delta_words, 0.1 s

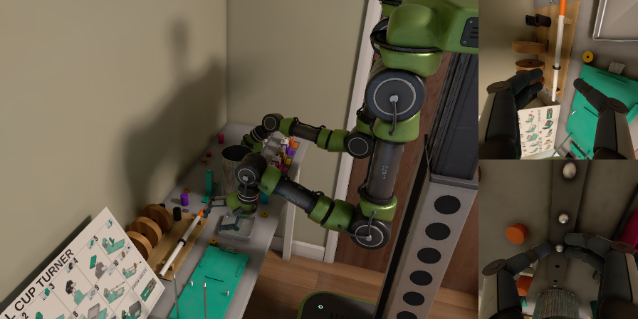R 55 937 1438, -9 100 1, 99 9 -13, 19, tips 0 -19 130, 12 17 131, -12 17 131. L -61 823 966, -68 71 21, 67 71 -21, 47, tips 0 33 145, 12 -31 147, -12 -31 147. Base. Camera 1751, 1 53 85, 100 -2 0

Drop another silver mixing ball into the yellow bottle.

R right 0 close 6t500505500i500495500m500495500 L right 0 tipaway 0 open 1t500500500i500499500m500499500
